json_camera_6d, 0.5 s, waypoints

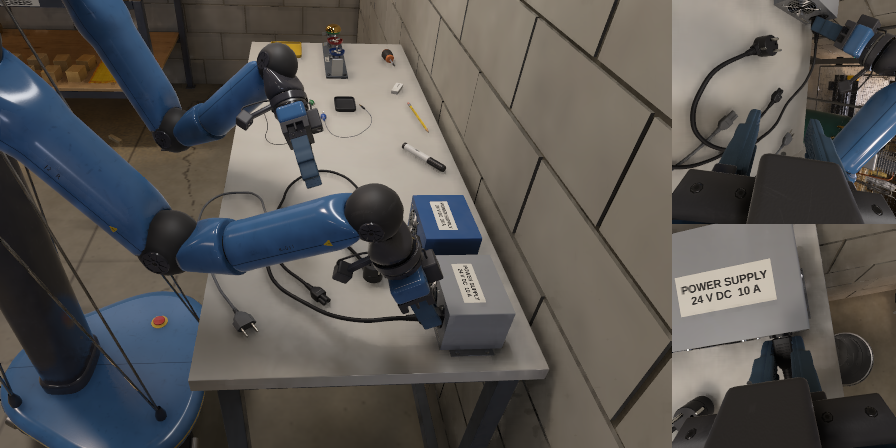R 143 138 764, 42 68 60, 7 64 -77, 19. L -44 -84 876, 29 94 -16, -6 -15 -99, 50. Camera 646, 4 -77 -64
{"right": {"position": [0.143, 0.138, 0.764], "rotation": [0.904, -0.365, -0.224, 0.066, 0.635, -0.770], "gripper": 0.019}, "left": {"position": [-0.044, -0.084, 0.876], "rotation": [0.956, -0.292, -0.011, -0.058, -0.153, -0.986], "gripper": 0.050}}

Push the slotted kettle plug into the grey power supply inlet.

{"right": {"position": [0.143, 0.137, 0.763], "rotation": [0.907, -0.358, -0.222, 0.065, 0.639, -0.767], "gripper": 0.040}, "left": {"position": [-0.046, -0.085, 0.876], "rotation": [0.955, -0.295, -0.011, -0.059, -0.153, -0.986], "gripper": 0.050}}
